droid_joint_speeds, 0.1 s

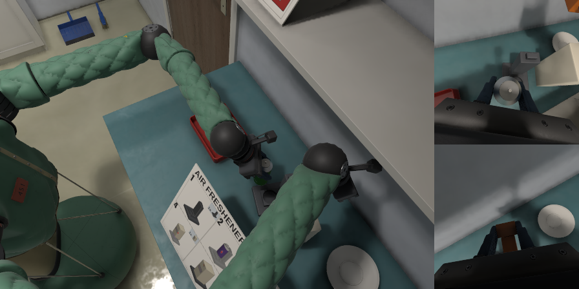R joints 117 37 -114 81 -93 62 49, 1022 -264 1020, 56 -3 -83, -5 -100 0, 37. L joints 90 17 -80 97 -120 84 63, 853 -141 944, 55 -15 -82, -27 -96 0, 43. Torso joints 477. Camera 625 -468 1761, 11 47 -87, 97 -24 0

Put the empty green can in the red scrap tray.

[0.00, 0.01, 0.00, 0.00, 0.00, 0.00, 0.00, 1.00, -0.02, 0.40, 0.07, 0.41, 0.07, 0.06, -0.01, 0.70, 0.000]
